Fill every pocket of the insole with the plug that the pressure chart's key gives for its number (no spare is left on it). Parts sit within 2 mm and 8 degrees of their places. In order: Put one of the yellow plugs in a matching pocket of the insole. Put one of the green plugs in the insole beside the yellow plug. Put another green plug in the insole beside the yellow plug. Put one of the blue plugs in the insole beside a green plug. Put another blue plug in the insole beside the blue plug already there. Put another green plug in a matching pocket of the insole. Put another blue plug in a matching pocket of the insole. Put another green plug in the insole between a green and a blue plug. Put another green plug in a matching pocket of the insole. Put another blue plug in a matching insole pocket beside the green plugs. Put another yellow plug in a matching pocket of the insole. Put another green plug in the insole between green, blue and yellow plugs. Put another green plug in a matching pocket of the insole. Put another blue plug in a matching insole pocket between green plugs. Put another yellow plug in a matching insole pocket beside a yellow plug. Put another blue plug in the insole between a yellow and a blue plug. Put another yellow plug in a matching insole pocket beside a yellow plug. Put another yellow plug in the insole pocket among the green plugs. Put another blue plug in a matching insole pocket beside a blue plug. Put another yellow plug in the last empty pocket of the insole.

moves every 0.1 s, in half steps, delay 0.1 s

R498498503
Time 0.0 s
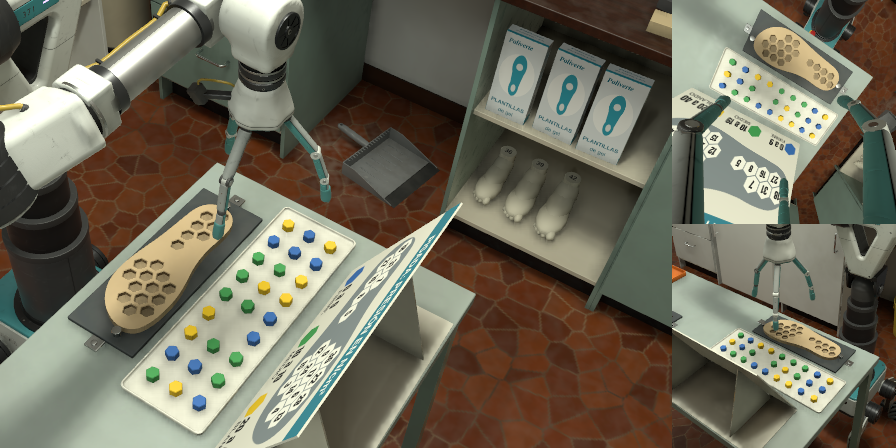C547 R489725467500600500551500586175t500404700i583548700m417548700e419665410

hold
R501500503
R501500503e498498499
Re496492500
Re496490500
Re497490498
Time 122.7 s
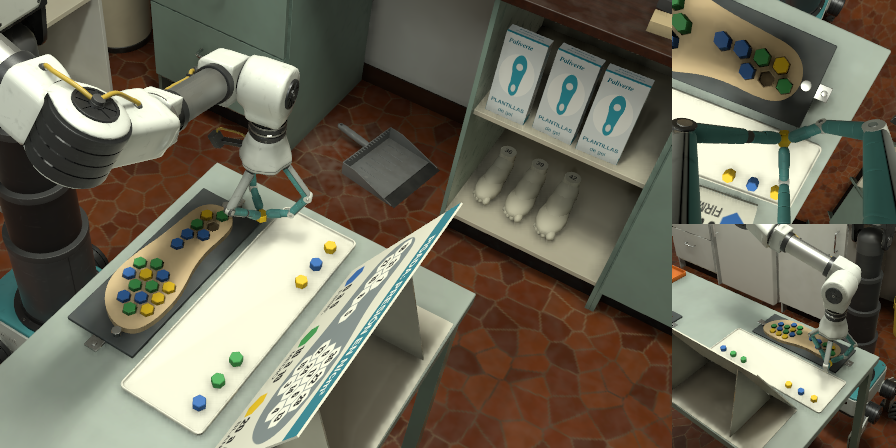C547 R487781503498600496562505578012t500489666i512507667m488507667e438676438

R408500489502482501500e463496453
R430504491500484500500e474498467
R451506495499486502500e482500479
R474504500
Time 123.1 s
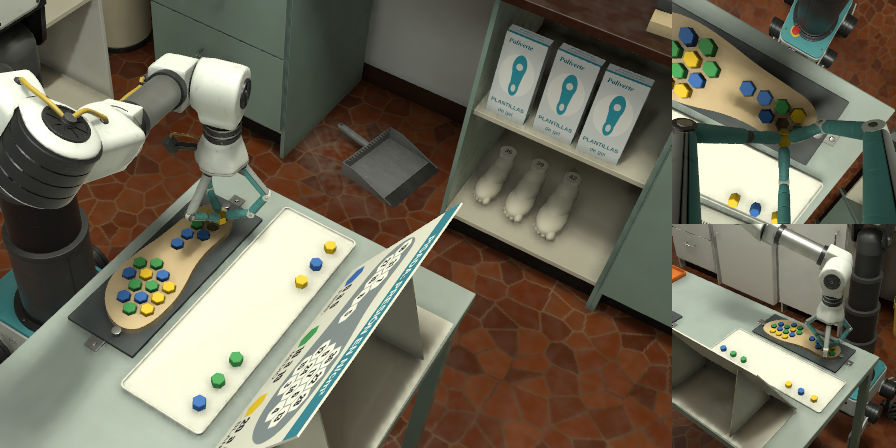C547 R471781500498600496553504585012t500489666i512507667m488507667e431675429

hold
hold
hold
R500506500i490496495m510496495
R500512500
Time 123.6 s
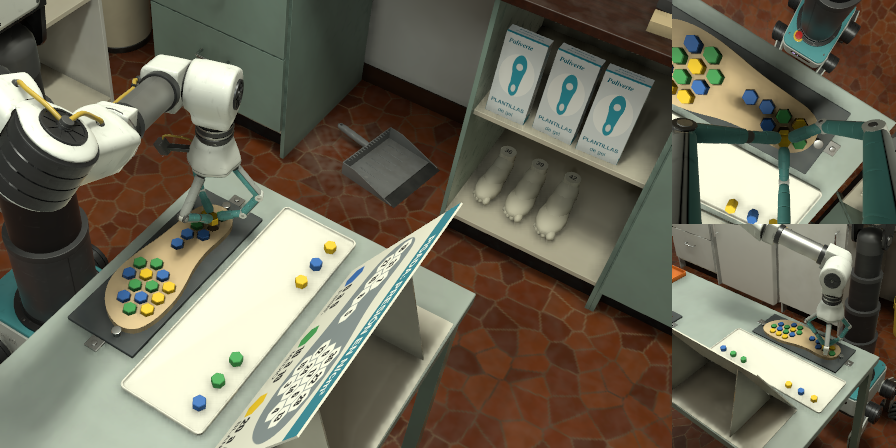C547 R469782500497600496551505586012t500489666i512507667m488507667e430676429

R498518499
R499518502
hold
hold
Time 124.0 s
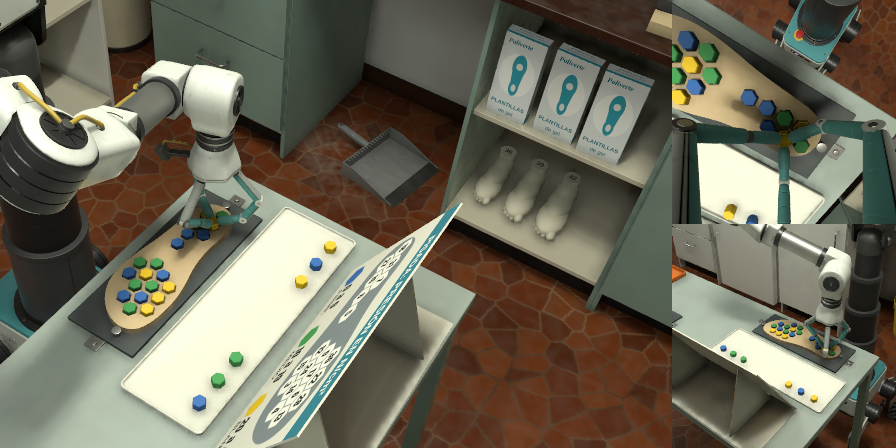C547 R469785500497600496551505586012t500489666i512507667m489507667e430677429

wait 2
R499500502t500502499i495498498m505498498
Rt500501500i499500500m501500500
Rt500499500i501500500m499500500
Rt500498500i502501500m498501500
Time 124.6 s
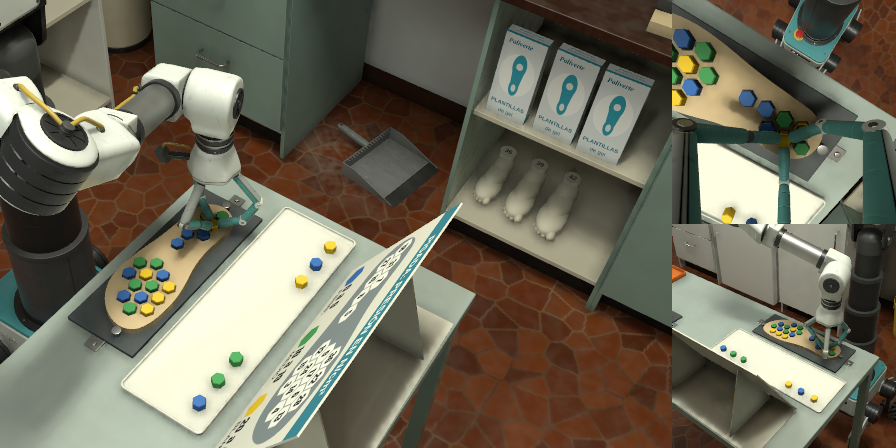C547 R469786500497600496551505586012t500489666i512507667m488507667e430678429

R501488503t500497500i503501500m497501500
R499472502t500492500i506504500m494504500
R497446498t500487501i510506501m490506501
R490426489t500485501i511507502m489507501
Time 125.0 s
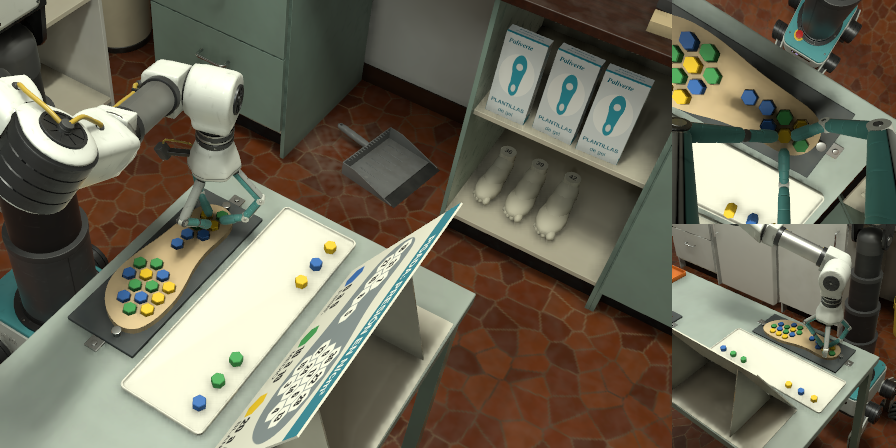C547 R469783500497600496551505586024t500482666i517509667m484510667e430677429

R476420459i508505500m492504500
R459426429i504502500e446442428
R447442405e423444416
R440456396e407452415
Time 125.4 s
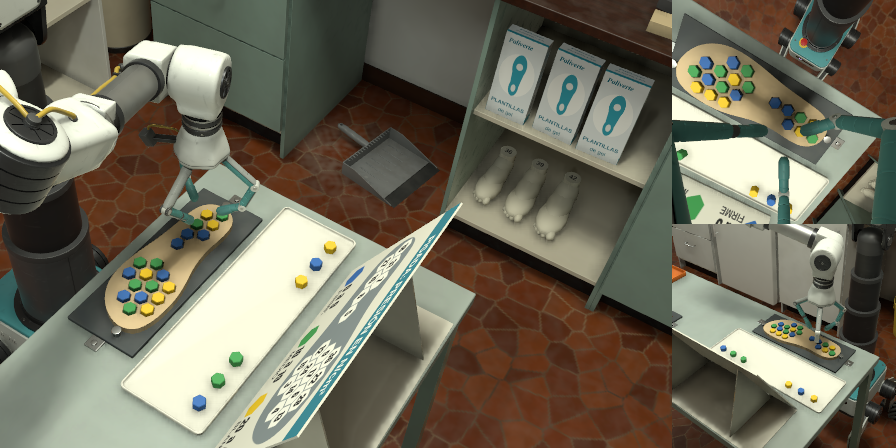C547 R464769490498600496551505586047t500470667i526515668m474515667e425669420

R438468392e397458420
R436474391e388462427
R437478389e381464434
R436478391e375464443
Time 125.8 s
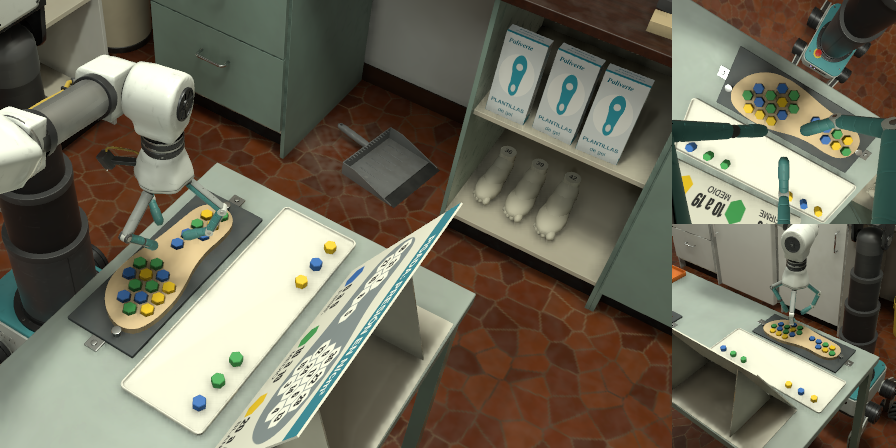C547 R453764470498600496551504586047t500470667i526515668m474515667e407660405

R437478389e368464450
R438480392e369464460
R443482400
R450484414
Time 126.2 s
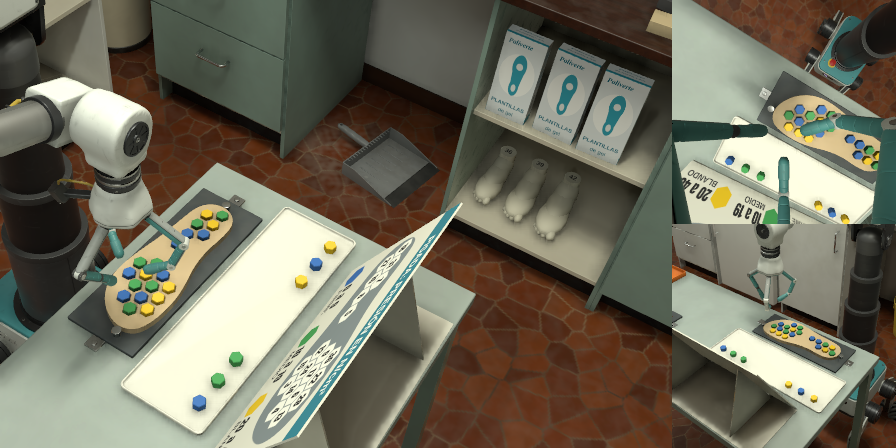C547 R441760449498600496551504586047t500470667i526515668m474515667e383654396

R464488437
R475490458
R487494480
hold
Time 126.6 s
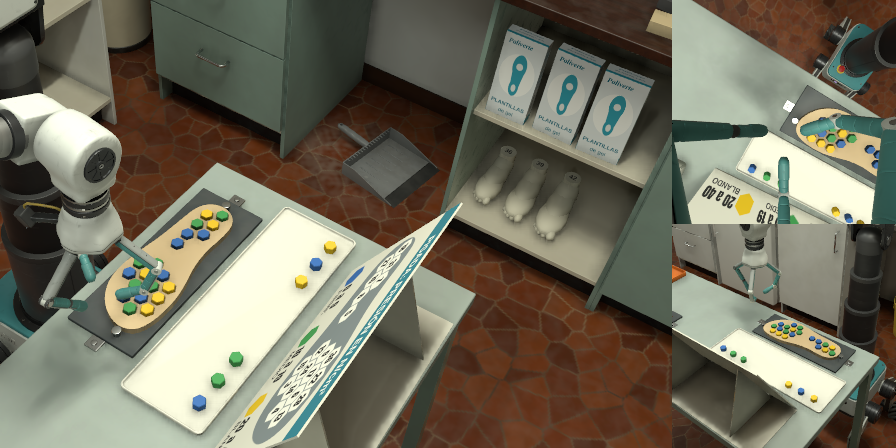C547 R435758437498600496551505586047t500470667i526515668m474515667e368651393

hold
hold
hold
hold
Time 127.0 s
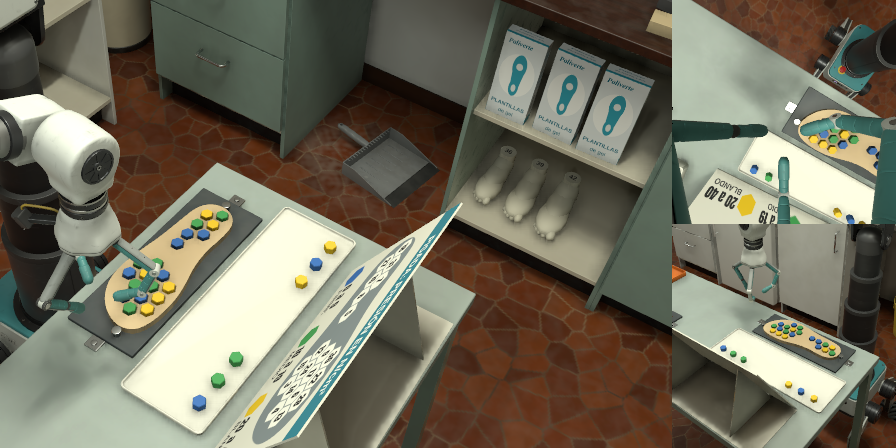C547 R435758437497600496551505586047t500470667i526515668m474515667e366651393

hold
hold
hold
hold
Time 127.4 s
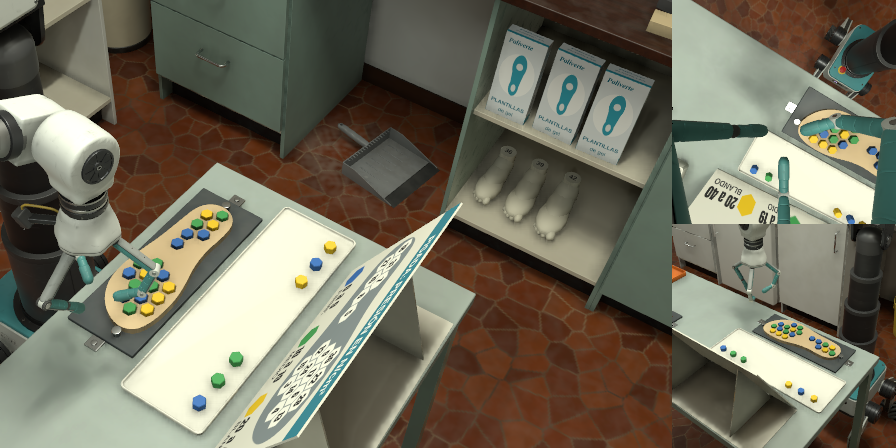C547 R435758437497600496551505586047t500470667i526515668m474515667e367651393

hold
hold
hold
hold
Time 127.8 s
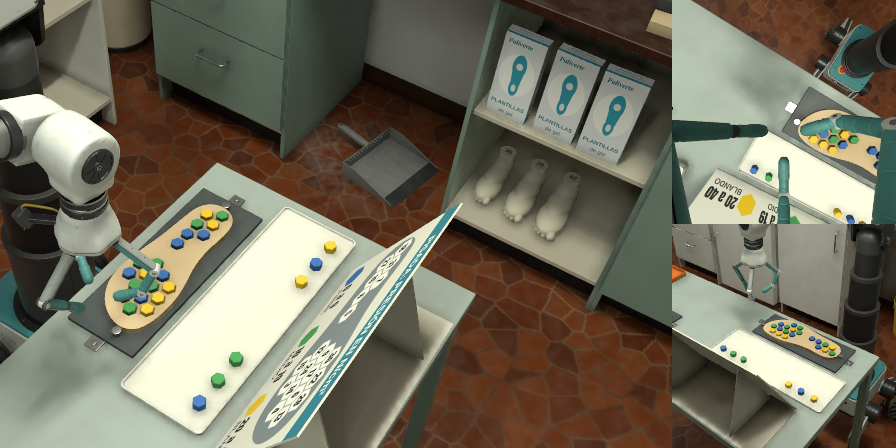C547 R435758437497600496551505586047t500470667i526515668m474515667e367651393

done
